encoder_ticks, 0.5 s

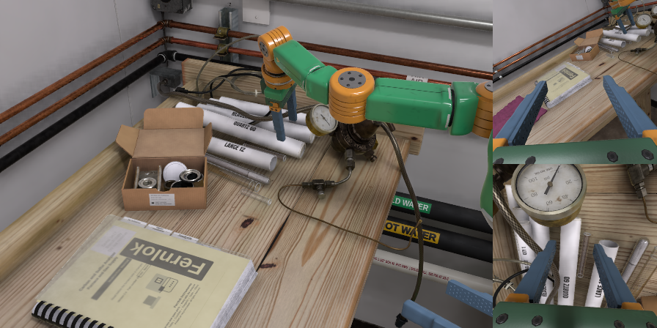R joints 87 29 77 51 86 89 147, 265 -551 1038, -23 -23 -94, 68 66 -33, 53. L joints 11 19 24 135 -84 90 -44, 335 72 1164, 38 -91 -16, -90 -33 -28, 80. Torso joints 874. Camera 653 385 1611, -25 -79 -56, -95 30 0
3034,2373,2920,2626,3028,3058,3719,53,2177,2259,2319,3580,1088,3070,1542,80,874

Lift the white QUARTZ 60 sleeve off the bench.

3009,2395,2946,2612,3038,3046,3720,53,2176,2259,2320,3581,1089,3070,1542,80,874
